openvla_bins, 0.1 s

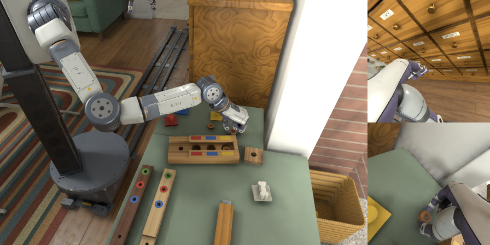R 184 27 956, 1 73 68, 100 -3 1, 11, tips 15 27 124, 15 63 126, 7 44 71, -10 40 63, -21 39 57. L -195 -525 1203, 2 73 68, -92 28 -27, 96, tips 15 12 123, 21 -106 124, 4 -106 125, -13 -107 122, -28 -104 102. Camera 693, -2 -73 -68

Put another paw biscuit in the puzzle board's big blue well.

127 124 123 128 128 128 0 128 128 128 128 128 128 128 128 127 128 128 127 128 128 128 128 128 128 128 128 128 255 128 128 128 128 128 128 128 128 128 128 128 128 128 128 128
